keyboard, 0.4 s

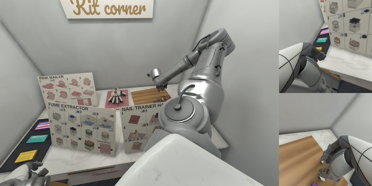R 195 548 666, -1 100 0, 79 1 62, 23, tips 15 31 134, 25 70 135, 7 70 135, -11 44 72. L -413 527 59, 0 100 0, 79 0 -61, 104, tips 9 10 133, 25 -112 135, 6 -113 135, -11 -113 131. Base. Head -53 41. Camera 660, 0 66 75, 100 0 0

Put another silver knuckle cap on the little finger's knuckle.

R> d63 f30 w3 e12
